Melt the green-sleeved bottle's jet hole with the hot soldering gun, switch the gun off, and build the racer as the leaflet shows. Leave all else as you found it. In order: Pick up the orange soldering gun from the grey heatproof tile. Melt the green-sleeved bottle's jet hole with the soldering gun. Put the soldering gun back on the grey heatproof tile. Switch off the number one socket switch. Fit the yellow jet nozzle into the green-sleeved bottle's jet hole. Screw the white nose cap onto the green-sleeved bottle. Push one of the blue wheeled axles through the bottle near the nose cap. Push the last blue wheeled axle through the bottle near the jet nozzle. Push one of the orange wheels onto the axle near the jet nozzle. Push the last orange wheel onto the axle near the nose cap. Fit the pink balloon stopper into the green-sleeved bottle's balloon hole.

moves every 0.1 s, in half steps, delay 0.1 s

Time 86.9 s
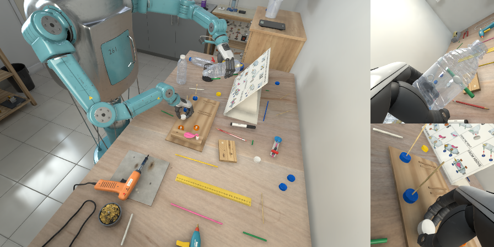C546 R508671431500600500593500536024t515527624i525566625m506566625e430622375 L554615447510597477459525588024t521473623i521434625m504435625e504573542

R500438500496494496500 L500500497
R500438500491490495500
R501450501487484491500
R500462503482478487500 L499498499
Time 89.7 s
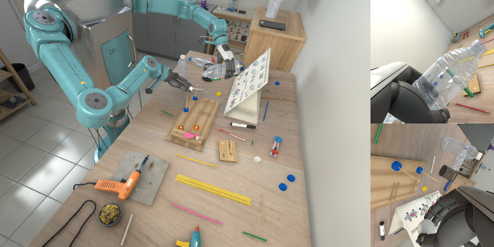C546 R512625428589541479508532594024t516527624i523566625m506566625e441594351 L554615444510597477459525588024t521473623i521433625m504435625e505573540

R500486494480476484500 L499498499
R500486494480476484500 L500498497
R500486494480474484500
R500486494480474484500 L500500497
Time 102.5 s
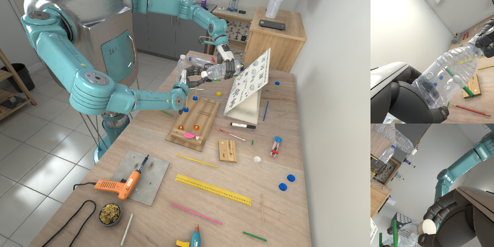C546 R526607429589501546457467584022t515527624i524564626m507565625e445576348 L553614442510597477459525588019t522470622i521435624m504437624e506572538

R499502501592500544500e493580529
R499502501591502546500 Lt500481494
R499500501591502546500
R499500501591502546500e484566535
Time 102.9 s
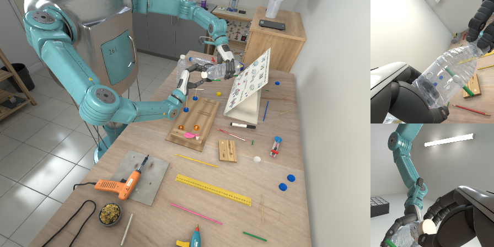C546 R526607429589501546479411542022t515527624i524564626m507565625e444592353 L553614442510597477459525588019t522470622i521435624m504438624e506573538

R499500501591500546500
R499500501590500544500
R499502501590502544500e479552532
R499500501580502541500
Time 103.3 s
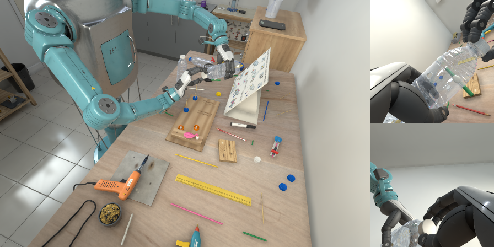C546 R526608429589500546512404477022t515527624i524564626m507565625e440605360 L553614442510597477459525588019t522470622i521435624m504438624e506572538

R499500501564500531500
R499500501541500521500
Rt506525491
R499498501504500501500
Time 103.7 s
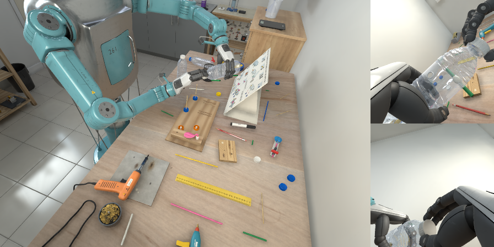C546 R526608429589500546530425442022t512527624i524563625m507566626e437612365 L553614442510597477459525588018t522470622i521435624m504438624e506572538

Rt508526491m499486494
hold
R499500499506500505500
R499500499519500512500t509526491
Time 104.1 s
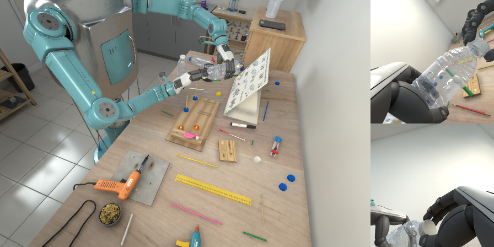C546 R526607430589500546530425441022t512527624i524563625m507566626e437613366 L553614442510597478459525588018t522470622i521435624m504438624e506572538

R499500499535500518500e495512509
R499500501552500526500
R499500501554500528500
R497500500545500522500
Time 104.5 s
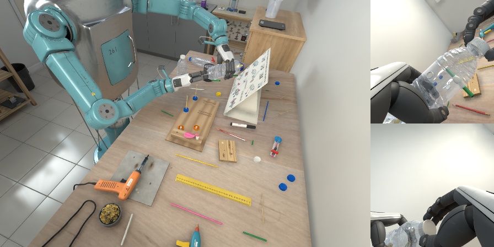C546 R526607430589500546540450423022t512527624i525563625m507566626e435615367 L553614442510597478459524588018t522470622i521435624m504438624e506572538

R499500499530500514500t511526491
hold
hold
R500500500501500501500
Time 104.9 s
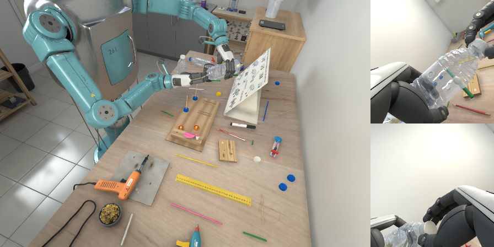C546 R526607430589500546543467416021t515527624i524561625m507566626e434617370 L553614442510597478459524588018t522470622i521435624m504438624e506572538

hold
Lt499481494
R499500499510500507500
R499500499526500513500e500502506
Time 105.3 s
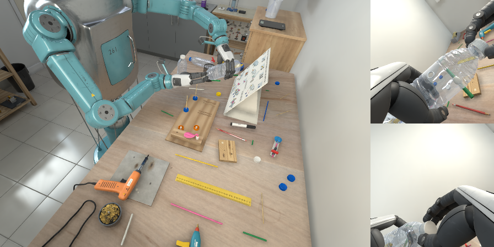C546 R526607430589500546543468416021t515527624i524561625m507566626e434617370 L553614442510597478459524588018t522470622i521435624m504438624e506572538

R500500500539500520500t504526491m498482493
R500500500542500522500t498517495i499496499
R499502501533500517500t495504499m500497499 Lt502482495m500502499
R499500501517500508500t496504498i499495498m501500500
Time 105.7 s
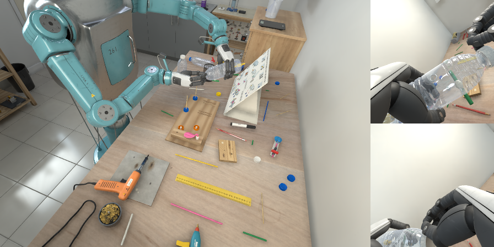C546 R526607429589500546546498411000t521546619i523556624m505552621e433619372 L553614443510597477459525588017t516469622i522435624m504438624e506572538

R499500501t497507497i499494498m500499500 Lt505482495i499516496
Rt499508496i499493497m500497499
Rt499511496i499491498m500494499 Lt507481494
Ri499491497
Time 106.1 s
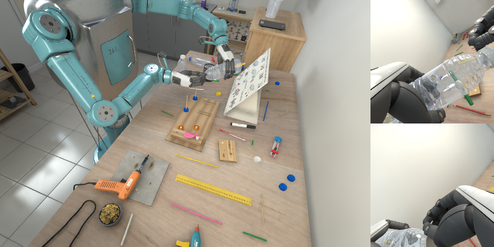C546 R526607429589500546546503411000t518546619i522555623m506553621e433619372 L553614442510597477459525588018t516470622i523435624m503438624e506573538

R500500500 L500500500500500500500
Rt499504499i499493498m499498500 Lt508481494
Rt498496502i500497500m500501502
Rt497491503i501500501m500504502
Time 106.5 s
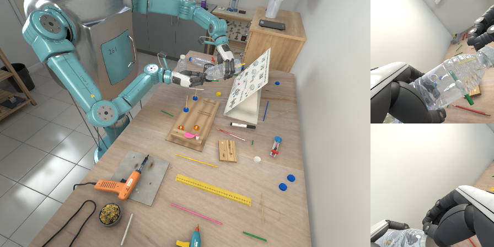C546 R526607429589500546546503411000t518546620i523555624m506551622e433619372 L553614443510597477460525588018t517470622i523435624m503439624e506573538

hold
Rt499502499i500496499m500498499 Lt507484496i498514496m500500499
R496500499t500510496i499493497m499494497 Lt506487497i498513497m500499500
R491502495t499504499i499497499m500496499 Lt505488497i498511497
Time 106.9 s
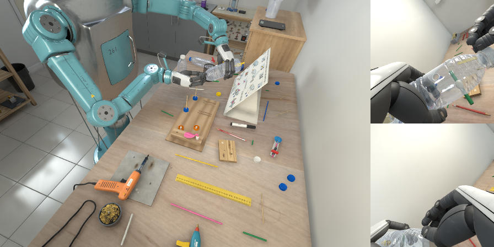C546 R526607429589500546546503411000t517542622i523553625m506554624e433619372 L553615442510597477460525588018t519470623i523435624m503439623e506573538

R486502492t500500501m500499500 Lt504489498m500498501
R477502487t500500501m500499500 Lt501490498i498511497m501500500
R471502481t500502500i500498499m500498499 Lt501491498i498510498
R468502479
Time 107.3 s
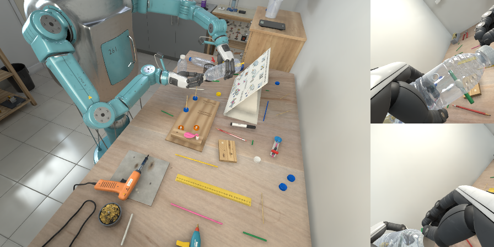C546 R522608427589500546546503411000t516543622i523553625m506553624e430620370 L553614442510597477460525588021t519472623i522435624m504437624e506573538

R474502481t500503499i500497499m500498499 Lt501491498
R482500487t499495502i500501501m500501501
Rt499498502i500498501m500498501
R499500499i500497501 Li499510497m500499500
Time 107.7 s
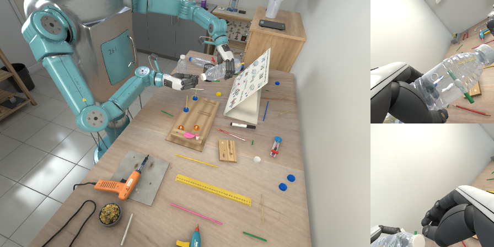C546 R518608424589500546546503411000t516543622i524553625m506553624e426620366 L553614442510597477459525588021t519472623i521434625m504438624e506573538

Rt500502501
Rt501502499i500498499 Lt501491499
Rt501509497i499495498m500496498 Li500509498
Rt501511496i499494498m499494498
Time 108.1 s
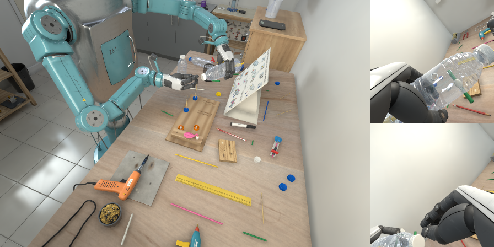C546 R517608424589500546546503411000t515541625i524551626m506551625e425620366 L553614442510597477459525588022t519473623i521435624m504437624e506573538

Rt500505499i499498499m500497499
Rt500500501i500504501m499497498
Rt500485503i501519504m499490487
Rt499466503i499538503m498487470
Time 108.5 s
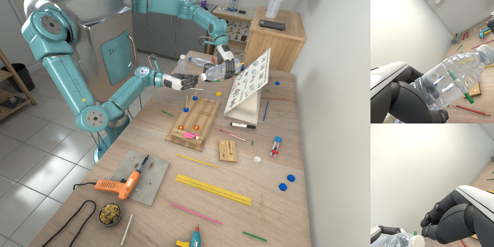C546 R517608424589500546546503411000t515542624i524551626m506550625e426620366 L553614442510597477459525588023t518473624i521434625m504437624e506573538

Rt498456500i493547498m500493458
Rt501466498i491536495m501501466
Rt501474495
Ri496510497
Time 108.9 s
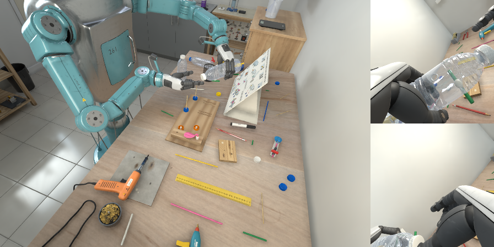C546 R517608424589500546546503411055t515499626i518599626m506540580e426620366 L553614442510597477459525588023t518473624i521434625m504437624e506573538

Rm500502497
Rm500502497
Rt500507501i500497501
R500504500499494499500t500513501i500491501 L494498500498502496500
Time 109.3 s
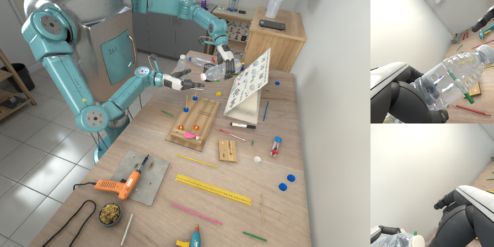C546 R517608424589500546546503411071t515488623i515605624m506543575e426620366 L553614442510597477459525588023t518473624i521434625m504437624e506573538

R499508499500488497500t500516501i500486501 L487496502495506490500t502490498
R497512497498480493500t500513500i500487500 L479494505492510482500
R497516497497474492500t500513500i500488500 L471490508490512475500
R499520499498470490500t500512500i500487500 L465490509488514472500
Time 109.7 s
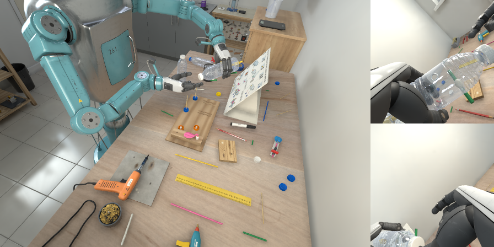C546 R517610424583497555555500417046t515505624i515590625m506543575e423619362 L550613443518594473467532589022t519473624i521434625m504437624e504573542

R499522499498466490500t500508500i500493500 L463490507486516471500
R497522497497464489500t500505500i500495500 L465490506487518469500
R497522497497466489500t500501500 L465490506486518468500
R497522497498466490500t500504500i500494500m500500498 L463490507486518468500
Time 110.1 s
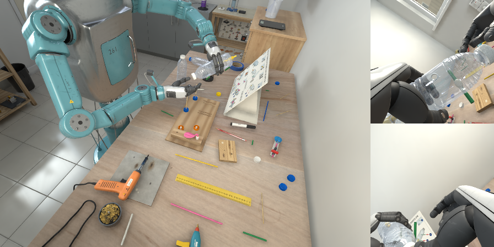C546 R516614424567492574573493433032t515515624i515580625m506543575e419615354 L543610444535585461486546588022t519473624i521434625m504437624e500576550

R499522499497466492500t500498500i500499500m500500499e498484482 L464492510486516471500
R499522499495466490500t500504500i500495500e509480484 L465492509486516471500
R500524500495466490500t500499500i500501500m500500501 L465492506487518469500
R500524500498466490500 L465492506487518469500t503490498i499509498
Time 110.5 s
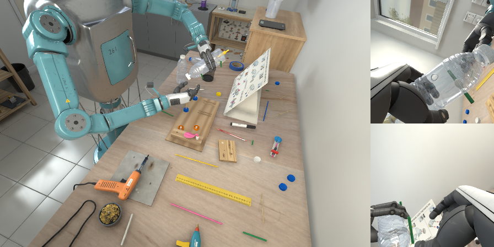C546 R515619425546490588587486453028t515517624i515576625m506543574e419612351 L536608445547571448508555583022t519473624i521434625m504437624e495580557

R499522501498466490500t500499500i500501500 L465492509487516469500
R499520504494468492500 L465492509486516471500
R499524504490472496500 L466492510485516470500
R499528507482478502500 L466492507486518468500
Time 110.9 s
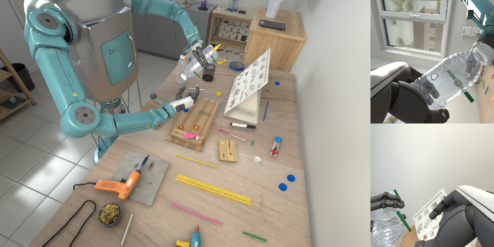C546 R514624425524492597594479475029t515516624i515577625m506543574e428604349 L529605446554554435531559575023t520473624i521434625m504437624e490582562

R500532511473486505500 L469494507487516469500
R501534514469490507500 L469494504487516469500
R499536516466492510500 L469496504487518469500
R501536517465494511500 L471496505487518469500
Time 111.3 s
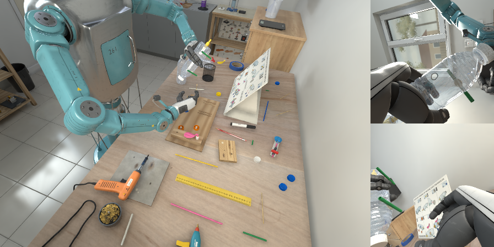C546 R513632428513511598597479489029t515516624i515577625m506543574e433599349 L522603447556534424553555564023t520473624i521434625m504437624e487583565

R502538515465496509500 L472496507486516471500
R502538515465494509500 L472496507486516471500
R501538517466494510500 L472494504487516469500
R501536517466494510500 L472496504487516469500
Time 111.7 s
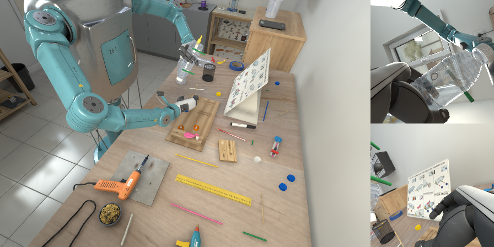C546 R513641431508536593599484498029t515516624i515577625m506543574e436595349 L516601448551514415572547551023t520473624i521434625m504437624e486584566

R499538516465494509500 L472494504486518468500
R501538517465494509500 L472494504486518468500
R502538518466496510500 L473494503487516469500
R501538517466496510500 L473494505486516471500
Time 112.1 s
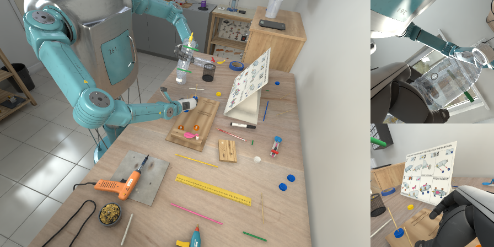C546 R513650434501559581600491505029t515516624i515577625m506543574e440593351 L509599449541494409587532537023t520473624i521434625m504437624e486586565

R502542515466494510500 L475494507486516471500
R502550513472496507500 L473494503487516469500
R502556510480498504500 L479496502489514474500
R500550506489498503500 L483496501492512479500
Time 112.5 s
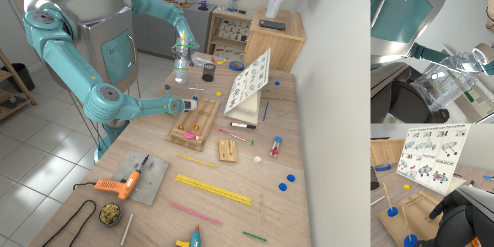C546 R513661437495574567600499509029t515516624i515577625m506543574e446592356 L503597450527477406596515524023t520473624i521434625m504437624e487587563

R500538503 L487496502494508486500
R501520501
L500500500
hold
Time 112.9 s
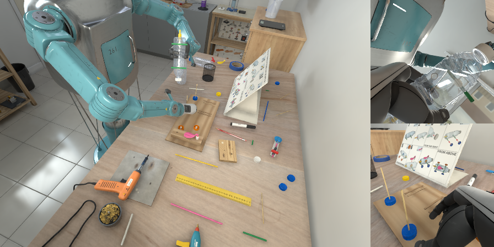C546 R513667437493577564600500510029t515516624i515577625m506543574e448595360 L501597450520472406598508519023t520473624i521434625m504437624e488588562

hold
R499504510
R498510520
R497516530
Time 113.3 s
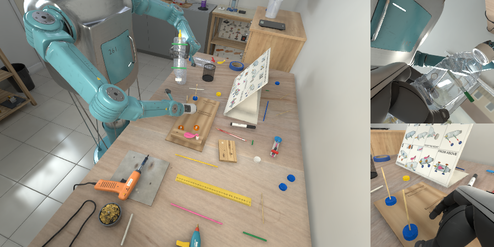C546 R513668439493577564600500510029t515516624i515577625m506543574e448596361 L501597450521472406598508519023t520473624i521434625m504437624e488588562

R499518534
R497518530
R498516520
R499516516
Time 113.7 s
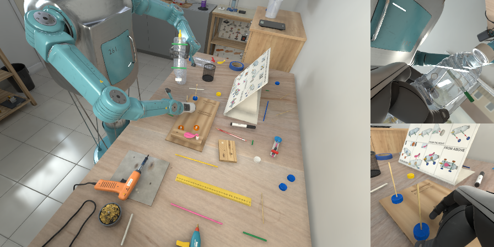C546 R513671445493577564600500510029t515516624i515577625m506543574e447601365 L501597450521472406598508519023t520473624i521434625m504437624e488588562

R499514513
R500510508
R499506507
R500504503
